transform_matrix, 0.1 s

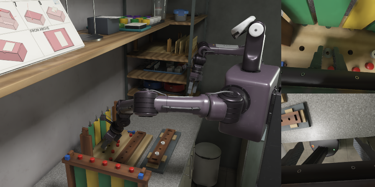R 441 -344 232, 5 29 -96, 11 -95 -28, 110. L 672 250 70, 52 12 -84, 22 -98 0, 21. Base. Camera -130 1121 828, 51 -78 -37, -84 -55 0
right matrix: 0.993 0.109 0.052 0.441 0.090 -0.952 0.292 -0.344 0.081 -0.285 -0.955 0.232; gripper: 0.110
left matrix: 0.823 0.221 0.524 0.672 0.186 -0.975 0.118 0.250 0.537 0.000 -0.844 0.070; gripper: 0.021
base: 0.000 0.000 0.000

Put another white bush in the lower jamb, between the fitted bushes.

right matrix: 0.993 0.109 0.052 0.440 0.090 -0.952 0.292 -0.344 0.082 -0.285 -0.955 0.232
left matrix: 0.824 0.221 0.522 0.642 0.187 -0.975 0.118 0.229 0.535 0.000 -0.845 0.082; gripper: 0.000
